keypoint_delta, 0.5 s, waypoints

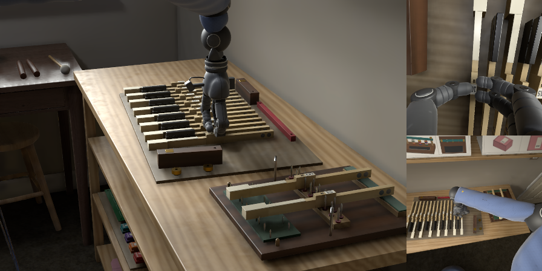R 30 677 1711, 0 100 0, -24 0 97, 5, tips 0 -15 159, 15 12 160, -15 12 161. Base. Camera 714, 0 37 93, 100 1 0

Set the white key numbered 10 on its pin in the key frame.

R501489499499499504501499494t500508495i500494497m500494496 B500500500
